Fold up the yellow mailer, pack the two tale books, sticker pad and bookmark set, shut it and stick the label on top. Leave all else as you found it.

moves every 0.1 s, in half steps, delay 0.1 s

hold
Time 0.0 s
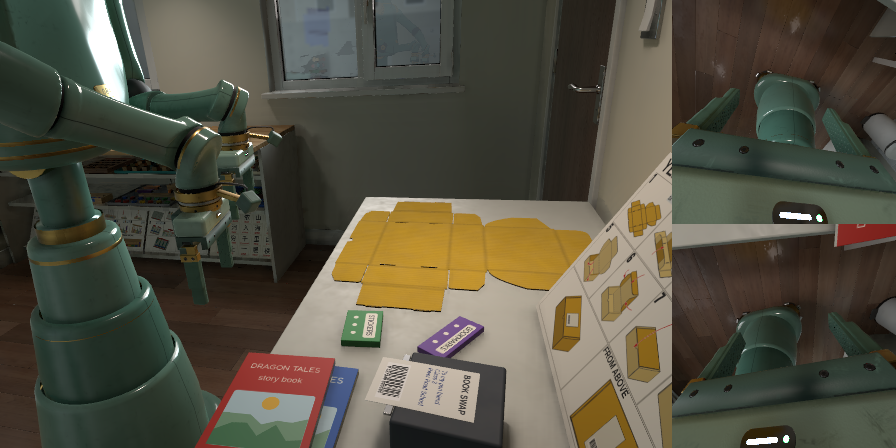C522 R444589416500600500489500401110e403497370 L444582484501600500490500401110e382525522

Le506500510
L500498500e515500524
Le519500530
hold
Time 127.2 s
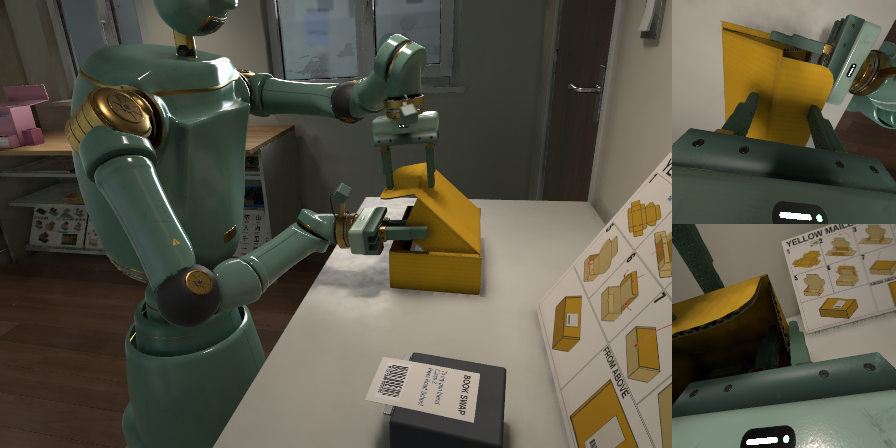C522 R535582440595494469470505405014e440584399 L530567456508600498404508527065e506535524

hold
hold
R494500502
R472502509
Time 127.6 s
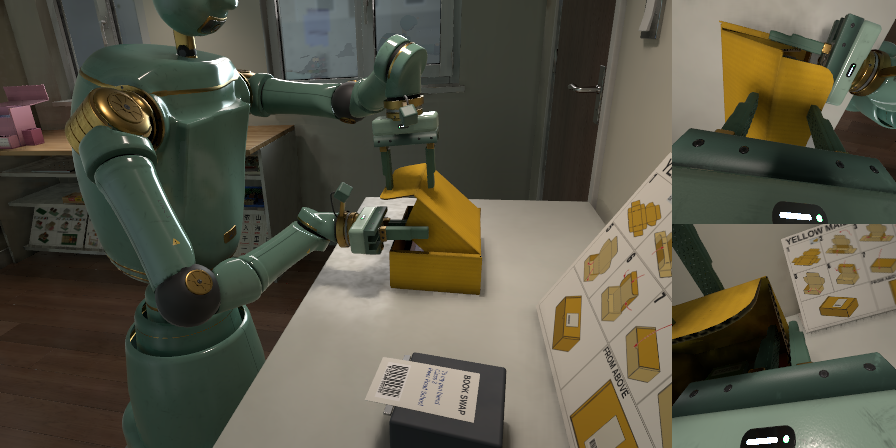C522 R535582440595495469470505405014e440584399 L530567456508600498404508527065e506535524

R450504517
R440502519
R442502515500500502528e472514497
R464504489502492510500e475488465
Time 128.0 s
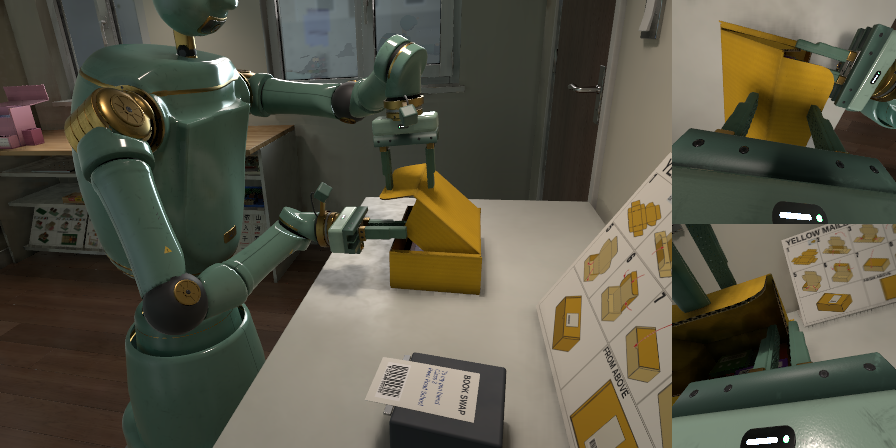C522 R523583444595496470470505405029e433588399 L530567457508600498404508527065e506535524

R487504460506484520540e474458433
R497502446509480526529
R497502446507480526531
R495502448507480526500
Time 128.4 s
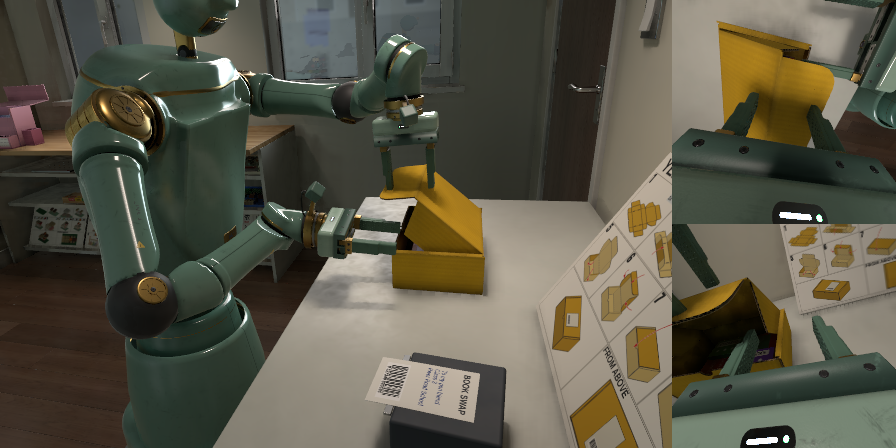C522 R521583435598511482481506402086e428580387 L530567456508600498404508527065e506535525

R497504450507480526511
R507506462507484528500
R517508474505488532500e509442472
R528512485503492532500e530456487
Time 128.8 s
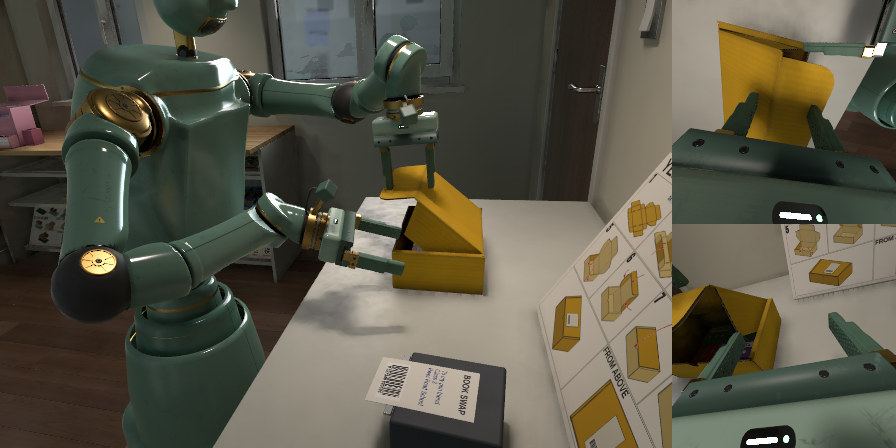C522 R522585426595532495492508401110e422564374 L530567456508600498404508527065e506535525

R534514495503496530500
R528520501503498522500
R518528502500500512500
R508528500
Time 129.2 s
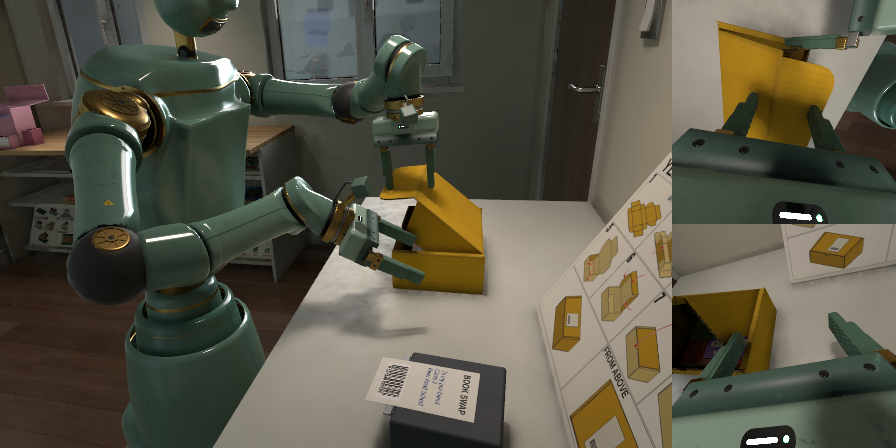C522 R528589425587549499494509401110e429558373 L530567456508600497404508527065e506535524

R502524502
R500516502
hold
hold
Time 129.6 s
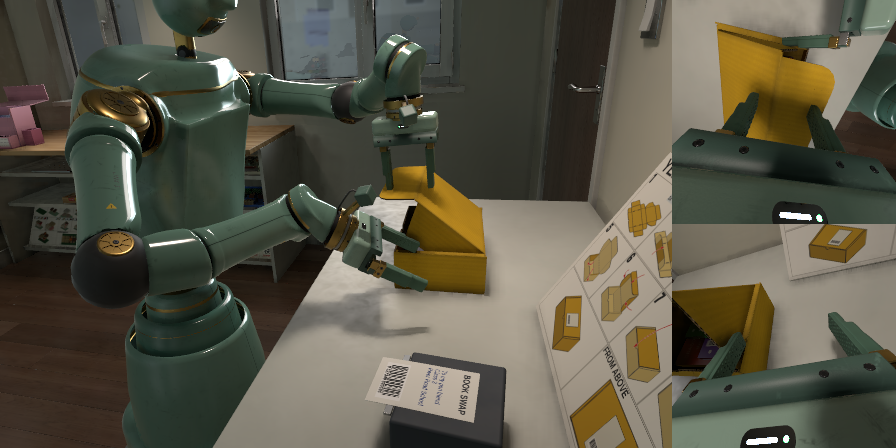C522 R529591425587549499494510401110e430560374 L530567456508600497404509527065e506535524

hold
R498516500 L500510500500498500500
R500518500 L498518500
L500524498500498498500
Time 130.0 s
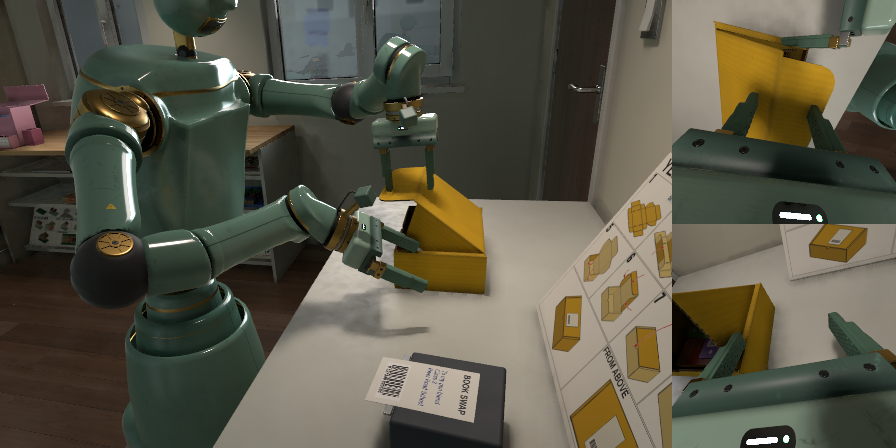C522 R529591425588548500494511401110e429560374 L529569457508600498404508526065e506536525

L504524498500498498500
L508524498
L510522498
L508514500
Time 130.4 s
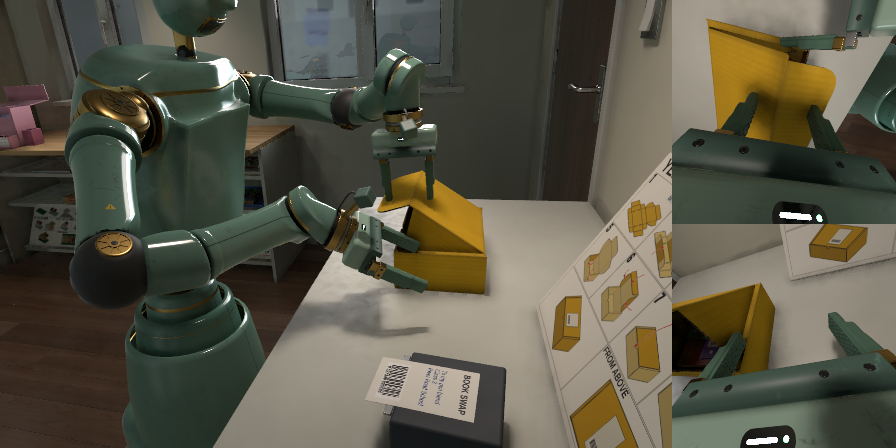C522 R529591425588548500494512401110e429560374 L529573456508600498404508525066e505539524

L506508500
hold
hold
L514510498498498492500
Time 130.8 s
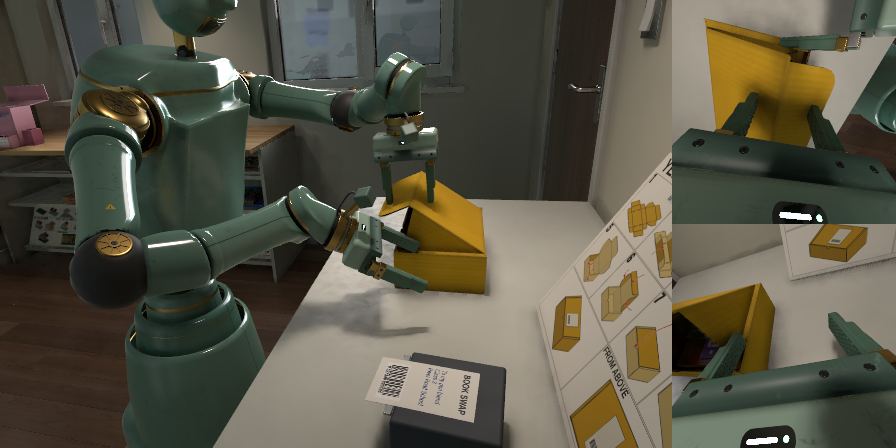C522 R529591425588548500494512401110e429560374 L529574456508600498404508525066e505540524

L522518495498498488500
L526520495498500492500
L526518493500500498500
L524518493500500504500
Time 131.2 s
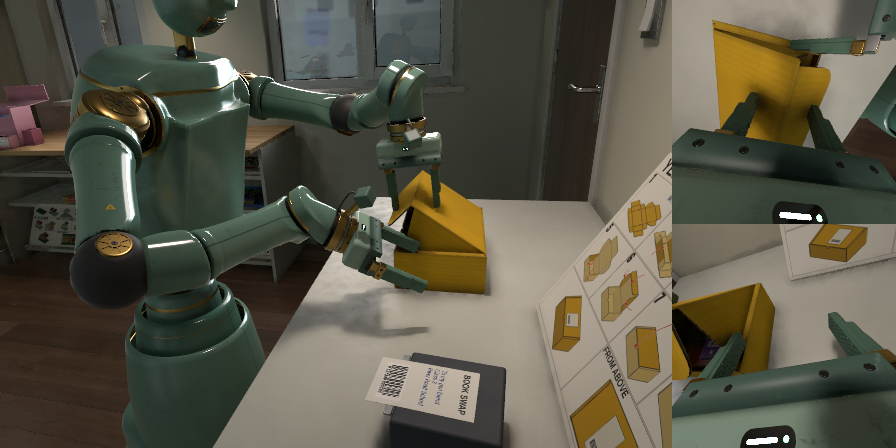C522 R529591425588548500494512401110e429560374 L533577455512599497404512525066e505542524

L522516495500500506500
L516512498500500504500
hold
L506506500
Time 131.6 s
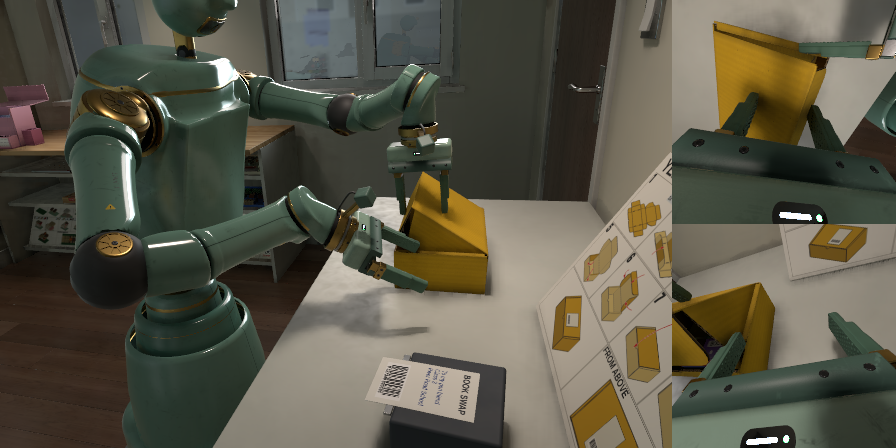C522 R529591425588548500493512401110e429560374 L536579455508600498403508525066e503541521

hold
L506506500
L510512500500500496500
L514518498
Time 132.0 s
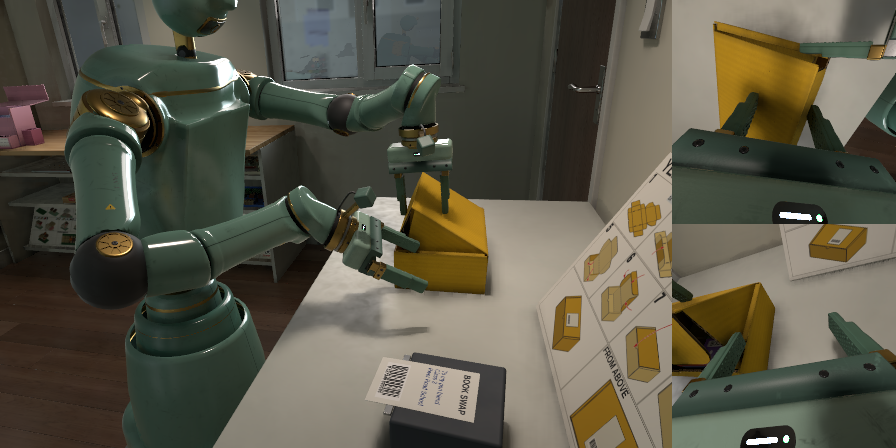C522 R529591425588548500493512401110e429560374 L536579455509600498404509525065e503541521

L512514498500500496500
hold
hold
L502514502496498486500
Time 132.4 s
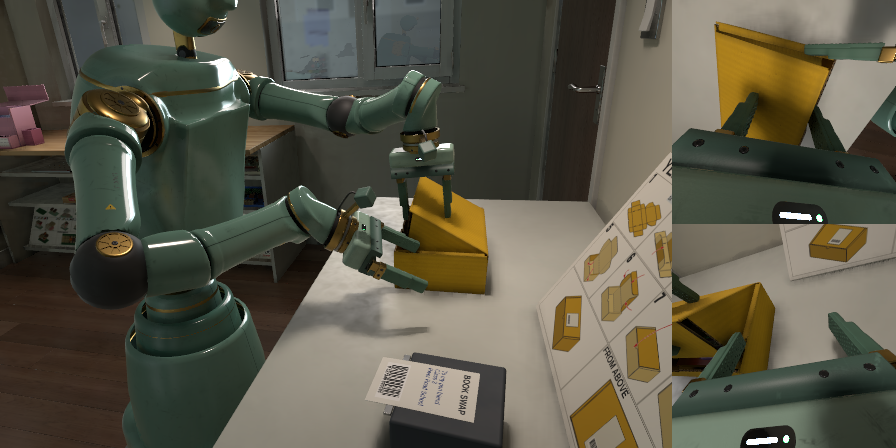C522 R529591425588548500493512401110e429560374 L537581454510599498404510525065e503542520

L498524504493498476500
L494528504493500474500
L492526504496500480509
L494518502500500498500
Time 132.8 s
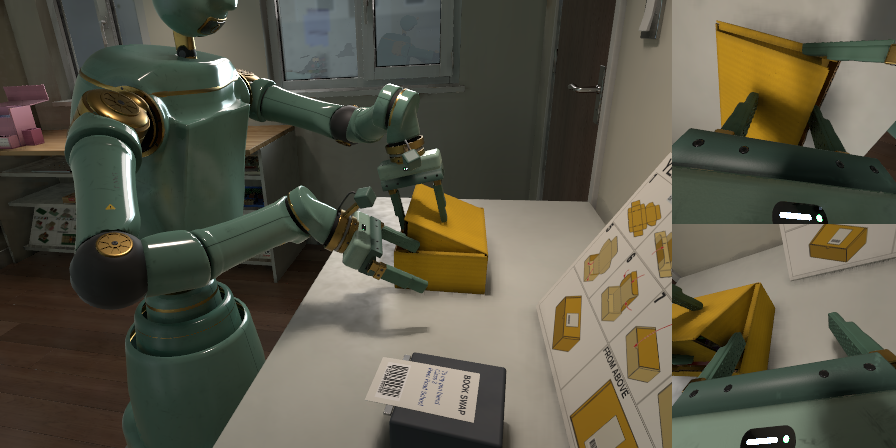C522 R529591425588548500493512401110e429560374 L535585455525597493406526524066e504548526

L498510502504500514511
L500504500504502520500
L496502500505502522521
L486504502504500520500
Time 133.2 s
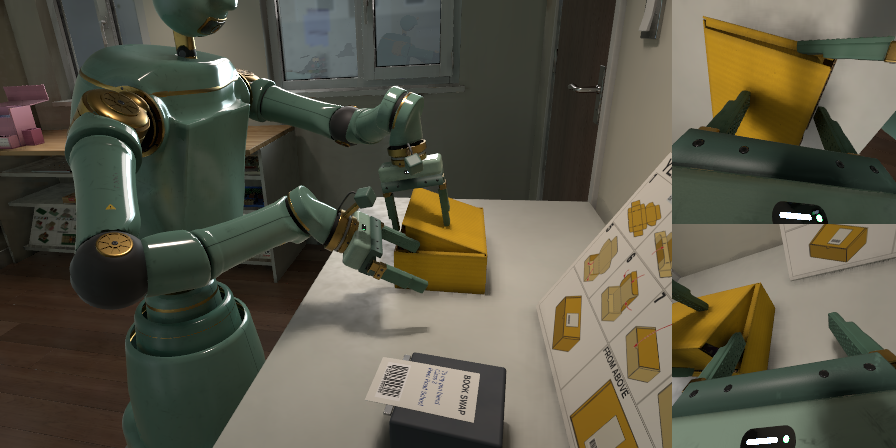C522 R529591425588548500494512401110e429560374 L534587455516599496405516525099e504549526

L482502504504500514500
L484512504502500508500
L490522502
L494524502
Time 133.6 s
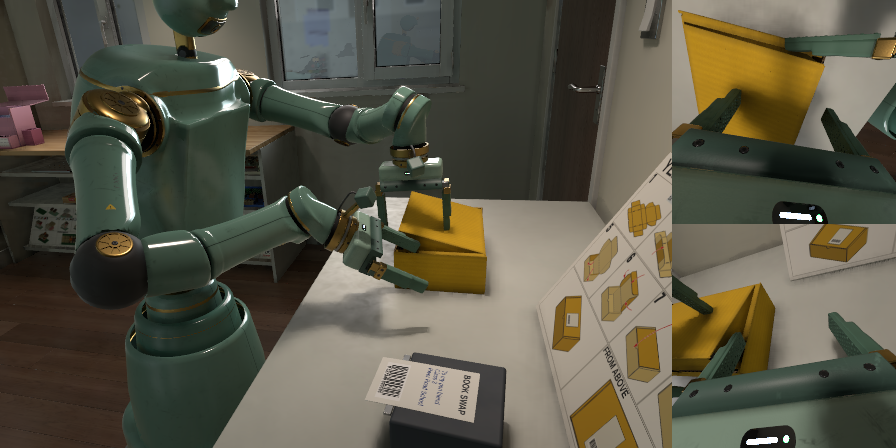C522 R529591425588548500494512401110e429560374 L532588456508600498403508525106e503548524

L496522500
L498522500
L498520500
L498514500
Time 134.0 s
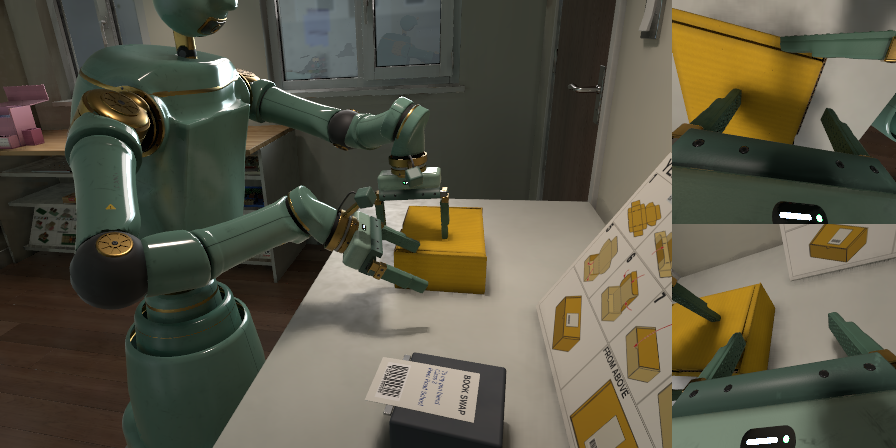C522 R529591425588548500494512401110e429560374 L531593456508600498403508525106e503551525

hold
hold
R496486488490496504500 L500480502
R491458472484494504492 L502452506500500504492
